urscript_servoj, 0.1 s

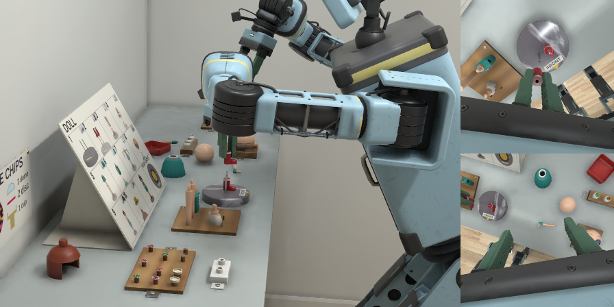R joints 123 61 -62 130 -82 95 -140, 421 -225 273, 37 21 -90, 50 -86 1, 80. L joints 120 17 -86 104 -85 94 -145, 432 16 128, -1 0 -100, -79 -61 1, 15. Torso joints 409. Base. Camera 275 1758 657, 8 -95 -29, -99 -10 4
servoj([2.1488, 1.0560, -1.0791, 2.2602, -1.4355, 1.6561, -2.4348]) # right
rq_move(70) # right
servoj([2.0879, 0.2993, -1.5007, 1.8148, -1.4849, 1.6375, -2.5383]) # left
rq_move(221) # left
set_torso([0.409])
set_base([0.000, 0.000, 0.0000])

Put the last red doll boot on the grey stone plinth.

servoj([2.1491, 1.0551, -1.0792, 2.2602, -1.4356, 1.6561, -2.4340]) # right
servoj([2.0653, 0.2854, -1.5102, 1.8052, -1.5163, 1.6218, -2.6483]) # left
rq_move(254) # left
set_base([0.000, 0.000, 0.0001])
